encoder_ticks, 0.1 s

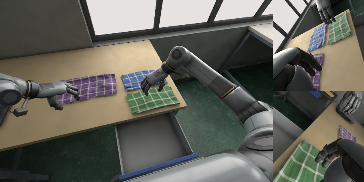R joints 22 53 -21 89 -88 81 106, 506 -203 831, 0 0 -100, 0 100 0, 57, tips 16 10 123, 27 84 125, 6 84 124, -16 84 121. L joints 65 96 -78 132 101 -31 -18, 493 200 892, 2 -4 -100, -49 87 -5, 59, tips 17 -9 124, 27 -85 125, 6 -85 125, -16 -85 121. Torso joints 604. Base. Head -14 52. Camera 142 -18 1352, 59 -15 -80, -24 -97 0
2299,2648,1810,3061,1044,2971,3257,57,16,10,123,27,84,125,6,84,124,-16,84,121,2793,3146,1155,3551,3193,1696,1845,59,17,-9,124,27,-85,125,6,-85,125,-16,-85,121,604,0,0,2048,1888,2639

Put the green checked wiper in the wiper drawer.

2284,2640,1797,3038,1041,2961,3211,59,17,9,123,27,84,125,6,85,124,-16,84,121,2792,3145,1155,3551,3194,1696,1845,60,17,-9,124,27,-85,125,6,-84,125,-16,-84,121,604,0,0,2048,1888,2639
